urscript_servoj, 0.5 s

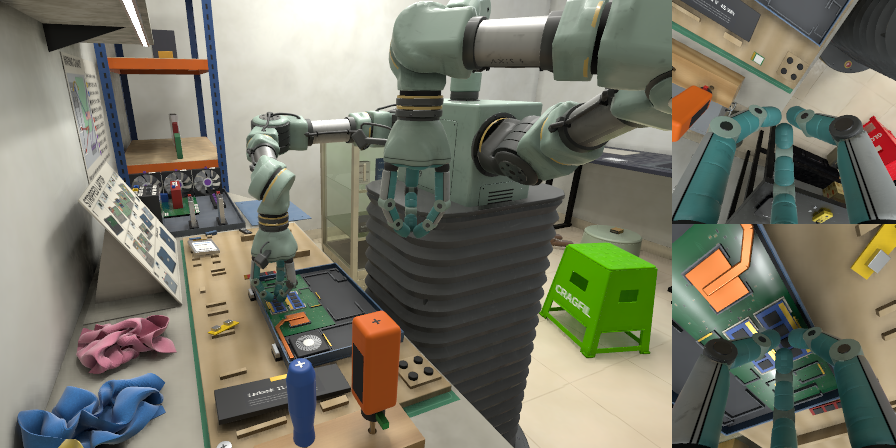R joints 91 10 -103 92 -118 92 -65, 483 14 51, 2 0 -100, 50 -87 1, 10, tips 0 -13 147, 12 7 147, -11 6 147. L joints 138 61 -115 127 -99 112 -95, 348 294 276, 0 0 -100, -50 -87 0, 7, tips 0 11 147, 10 -6 146, -10 -6 147. Torso joints 329. Base. Camera 657 737 467, -37 -87 -33, -92 40 0
servoj([1.5839, 0.1770, -1.7965, 1.6061, -2.0651, 1.6000, -1.1322]) # right
rq_move(237) # right
set_thumb([0.000, -0.013, 0.147]) # right
set_index([0.012, 0.007, 0.147]) # right
set_middle([-0.011, 0.006, 0.147]) # right
servoj([2.4002, 1.0617, -2.0041, 2.2106, -1.7197, 1.9465, -1.6575]) # left
rq_move(243) # left
set_thumb([0.000, 0.011, 0.147]) # left
set_index([0.010, -0.006, 0.146]) # left
set_middle([-0.010, -0.006, 0.147]) # left
set_torso([0.329])
set_base([0.000, 0.000, 0.0000])

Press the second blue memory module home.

servoj([1.5768, 0.1724, -1.7990, 1.5774, -2.0544, 1.5968, -1.1564]) # right
rq_move(243) # right
set_thumb([0.000, -0.012, 0.147]) # right
set_index([0.010, 0.006, 0.147]) # right
set_middle([-0.010, 0.005, 0.147]) # right
set_thumb([0.000, 0.012, 0.147]) # left
set_base([0.000, 0.000, -0.0001])
